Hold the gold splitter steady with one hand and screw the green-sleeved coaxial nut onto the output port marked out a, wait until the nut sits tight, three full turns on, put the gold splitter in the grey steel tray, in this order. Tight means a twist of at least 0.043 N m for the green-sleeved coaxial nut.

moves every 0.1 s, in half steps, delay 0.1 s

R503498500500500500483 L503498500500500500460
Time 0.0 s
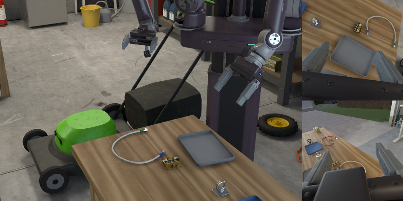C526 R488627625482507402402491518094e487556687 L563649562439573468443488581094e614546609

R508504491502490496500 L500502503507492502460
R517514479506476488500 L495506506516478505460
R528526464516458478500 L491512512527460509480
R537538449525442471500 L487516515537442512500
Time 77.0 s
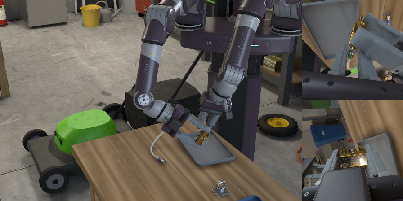C526 R544679547583552481446584495054e510592594 L544676560469592524405470493025e589570583

L501498504499500526500
L501498504497500552500
L501496502495500572500
L502496499493498586500
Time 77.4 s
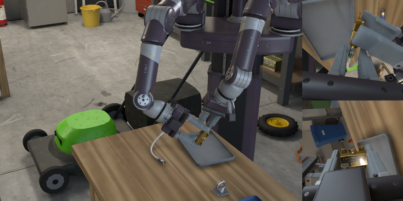C526 R544679547583552481446584495054e510592594 L544676561448582524415448494025e596572579

L500494497492498592500
L502494496491498590500
L503494498493496576500
L504496499494496555475
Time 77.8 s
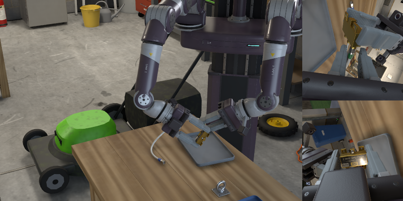C526 R544679547583552481446584495054e510592594 L544675560410538521461408498025e607593573

L502496503497498530500
hold
R501498502500500500500
L501498502502500499500
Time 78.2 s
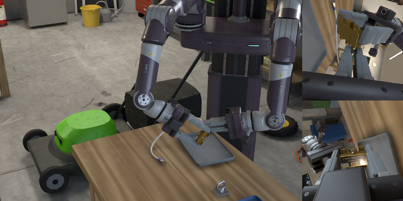C526 R544679547583552481446584496054e510592594 L544675560404521520478402499010e609599573

L501498502502500486500
L501498502503500470500
L500498503503500455500
L501500504504502449500
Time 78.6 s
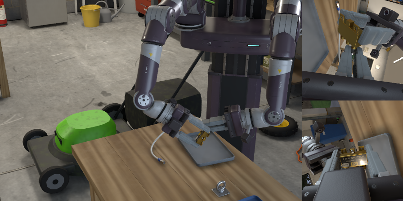C526 R544679547584552482447585496054e510592594 L544675560410540520459409498010e606589574

L501500504504502446500
L502500503506500445500
L502500503506500445500
L502500503506500445500
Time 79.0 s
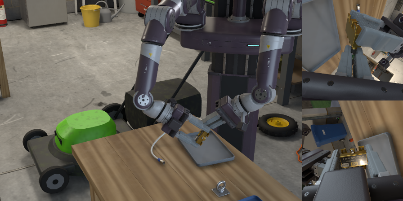C526 R544679547584552482447585496054e510592594 L544675560430568521430429496010e599574578

L502500503506500445500
L502500503506500448500
L502500503504500459500
L501500502503500470500
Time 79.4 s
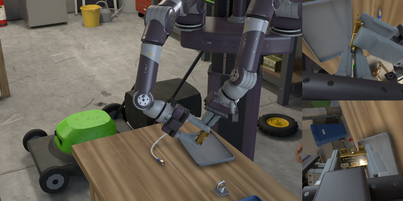C526 R544679547584552482447585496054e510592594 L544676560462590524407463494010e590570582

L502500503502500483500
hold
hold
L502498503
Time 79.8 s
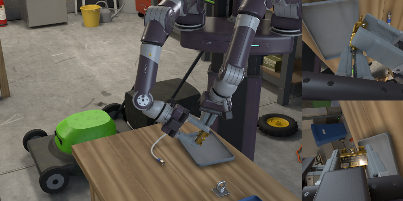C526 R544679547584551482447585496054e510592594 L544676560469592524405469494011e589570583

hold
L502498503502498499510
L502498503502498499508
hold
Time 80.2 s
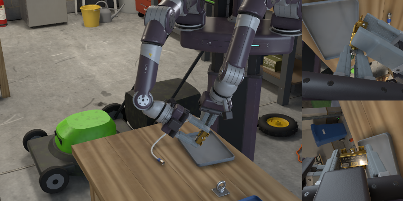C526 R544679547583552481446584495054e510592594 L544676560469592524405469493020e589570583

L509482498
L517460489500500500515
L536438478
L555424466
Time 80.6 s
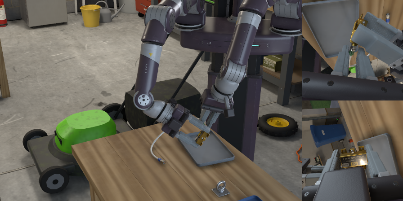C526 R544679547583552481446584495054e510592594 L546670559469592524405470493034e592565583

L571424458
L583434454
L589442452
L590446449
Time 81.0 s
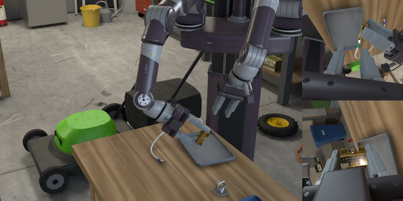C526 R544679547583552481446584495054e510592594 L561656549469592524405469493034e604555581

L579454455
L563464464
L546474478
L532480486
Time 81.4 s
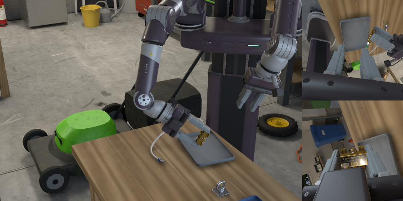C526 R544679547583552481446584495054e510592594 L576647540469592524405469493034e612552579

L517488492
hold
R500498503
hold
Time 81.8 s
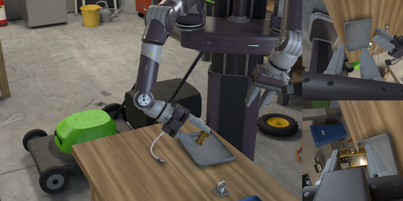C526 R544679547583552481446584495054e510592594 L579645539469592524405470493034e614552579

hold
R505502506500500507500 L502498503
R509508508501500517500
R512514513500500530500
R516518518499498541500
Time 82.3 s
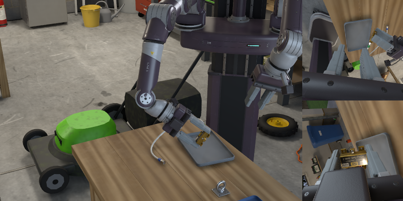C526 R546681548577561481437578496054e513587594 L579645539469592524405470493034e614552579

R517520522498496547500
R515520523499494548500
R511516524498492547500 L501498502
R508514524497490545500
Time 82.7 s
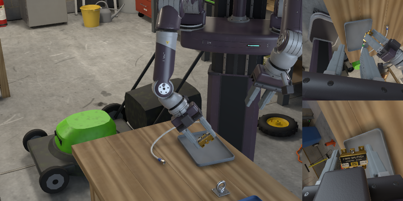C526 R549685552556581482417556493054e524576593 L580645539469592524405470493034e614552579

R508514524494488545500
R510512523494486545500
R509510521493486543500
R506510521492484542500
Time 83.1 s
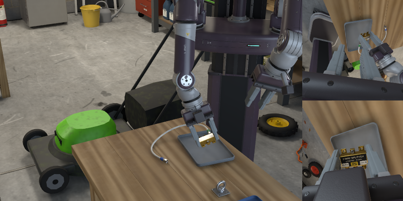C526 R550689556529594482405526483054e537570594 L579645539469592524405470493034e614552579

R505518519492486536500
R504526515493488528500
R501528512495492516500
R502524509
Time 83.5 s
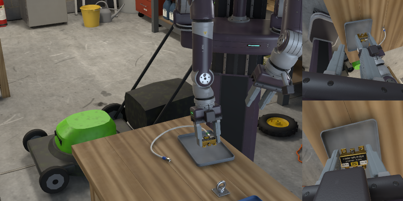C526 R551693559508597478404502473054e545573597 L580645539469592524405470493034e614552579

R499516506498500501500
R500506503498500501500
hold
hold
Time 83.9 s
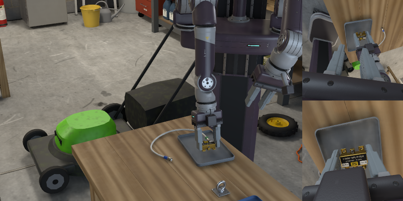C526 R551696560506597477404500472054e545576598 L580645539469592524405470493034e614552579

hold
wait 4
R498500504
R498506504
R500510503
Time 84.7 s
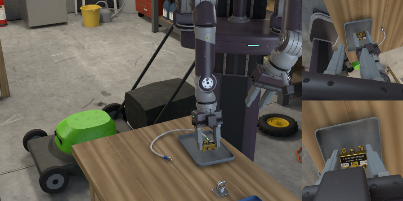C526 R551697560506597477404500472054e545576598 L580645539469592524405470493034e614552579

R501510502
R500508503
R500508503
R500510503
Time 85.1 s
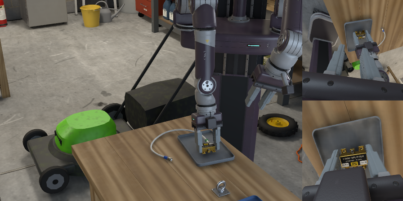C526 R551700560506597477404500472054e545579598 L580645539469592524405470493034e614552579

R501510504
R500510503
R500510503
R500498503
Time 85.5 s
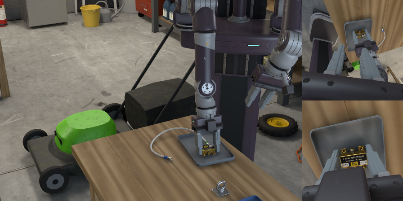C526 R551701560507597477404500472054e545581598 L580645539469592524405470493034e614552579

hold
hold
hold
hold
hold
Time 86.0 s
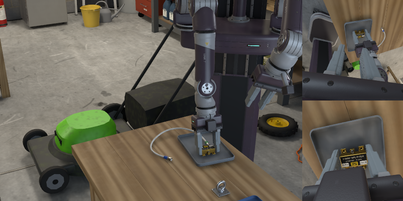C526 R551701560506597477404500472054e545581598 L580645539469592524405470493034e614552579

R500498503500500500515
hold
hold
R500486503
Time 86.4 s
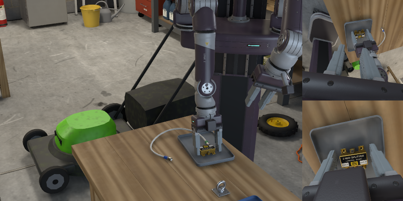C526 R551701560506597478404500472069e545580598 L580645539469592524405470493034e614552579

R499468506
R498446514
R498430524
R499420531
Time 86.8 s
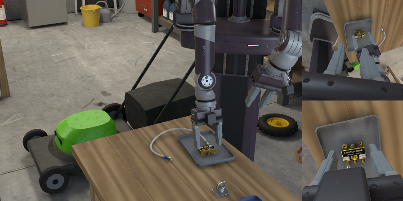C526 R551691562506597477404500472069e545570601 L580645539469592524405470493034e614552579

R498422537
R497434540
R496448538
R497466532
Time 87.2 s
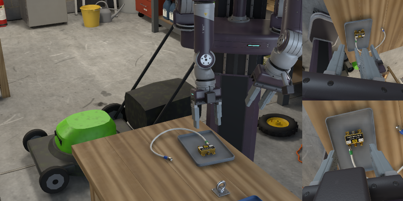C526 R550676570506597477404500472069e545556608 L580645539469592524405470493034e614552579

R498478524
R499490516
R499496508
hold
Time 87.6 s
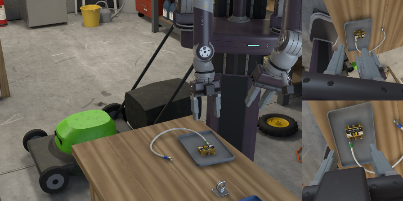C526 R550674572506597477404500472069e544553610 L580645539469592524405470493034e614552579

hold
hold
hold
hold
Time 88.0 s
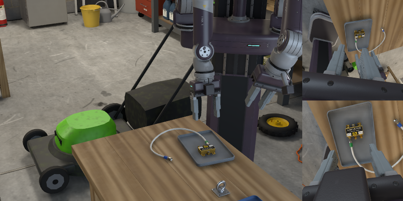C526 R550674572506597477404500472069e544553610 L580645539469592524405470493034e614552579

hold
hold
R501498502
hold
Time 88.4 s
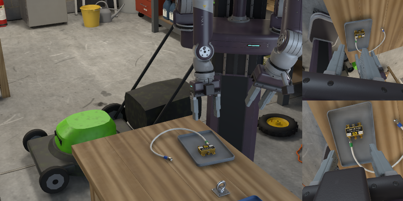C526 R550674572506597477404500472069e544553610 L580645539469592524405470493034e614552579

hold
hold
hold
hold
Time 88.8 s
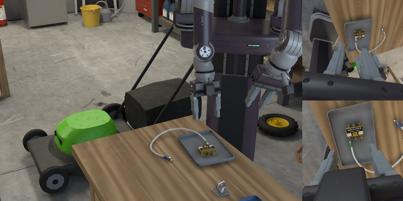C526 R550674572506597477404500472069e544553610 L580645539469592524405470493034e614552579

hold
hold
hold
hold
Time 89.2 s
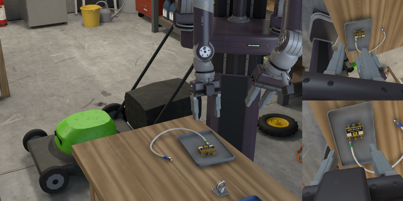C526 R550674572506597477404500472069e544553610 L580645539469592524405470493034e614552579

done
